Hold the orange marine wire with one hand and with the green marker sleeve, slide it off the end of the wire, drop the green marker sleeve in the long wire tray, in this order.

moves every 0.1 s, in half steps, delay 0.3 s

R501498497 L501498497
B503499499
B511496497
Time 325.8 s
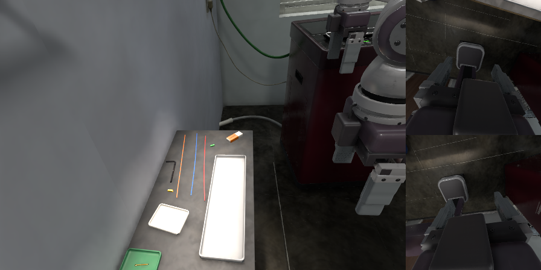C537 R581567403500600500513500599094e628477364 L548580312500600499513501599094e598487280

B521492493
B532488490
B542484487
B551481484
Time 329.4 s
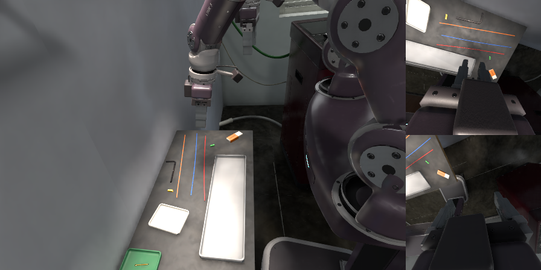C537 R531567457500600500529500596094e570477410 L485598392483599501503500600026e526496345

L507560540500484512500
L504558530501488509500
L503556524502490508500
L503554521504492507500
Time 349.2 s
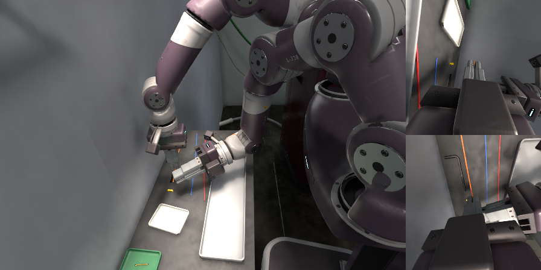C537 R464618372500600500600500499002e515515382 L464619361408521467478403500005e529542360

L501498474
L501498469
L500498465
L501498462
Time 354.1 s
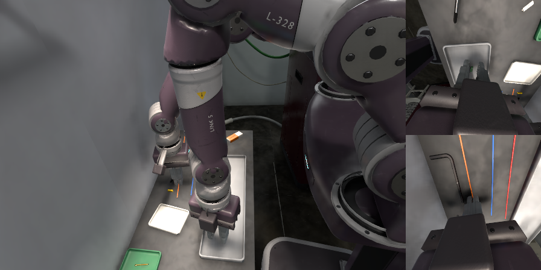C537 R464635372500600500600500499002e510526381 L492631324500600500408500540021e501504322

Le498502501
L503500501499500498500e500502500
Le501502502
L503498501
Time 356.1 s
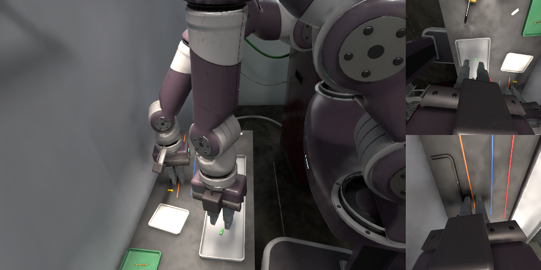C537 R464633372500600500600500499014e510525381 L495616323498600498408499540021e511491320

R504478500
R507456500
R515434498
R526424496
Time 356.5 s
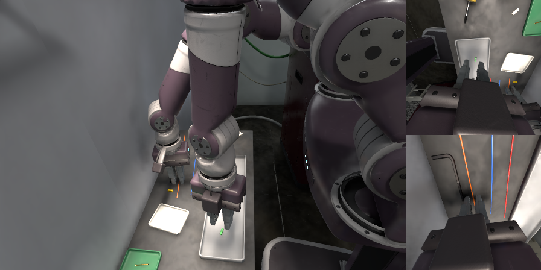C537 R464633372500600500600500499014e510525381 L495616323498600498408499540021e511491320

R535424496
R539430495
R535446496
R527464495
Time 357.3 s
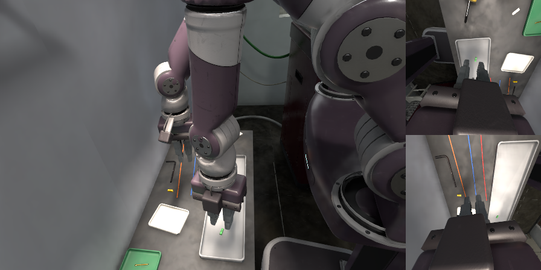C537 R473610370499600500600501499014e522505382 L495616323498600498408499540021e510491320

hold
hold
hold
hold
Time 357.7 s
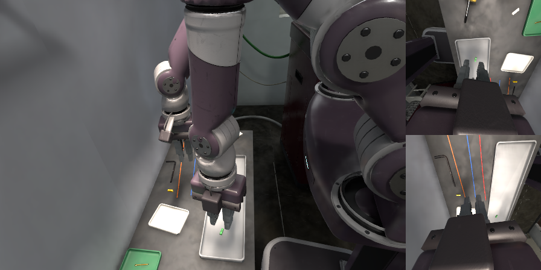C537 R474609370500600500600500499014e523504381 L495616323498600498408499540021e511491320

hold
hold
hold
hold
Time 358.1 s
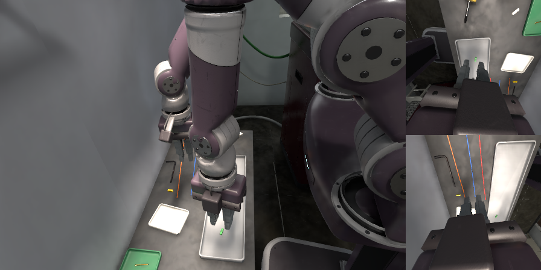C537 R474609370500600500600500499014e523504381 L495616323498600498408499540021e511491320

hold
hold
hold
hold
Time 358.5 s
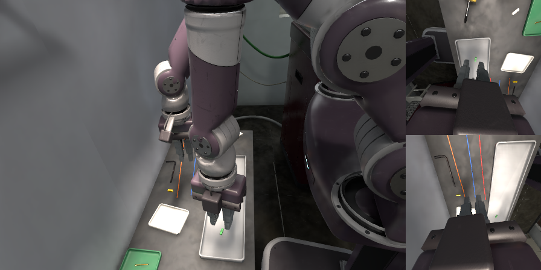C537 R474609370500600500600500499014e523504381 L495616323498600498408499540021e511491320

done
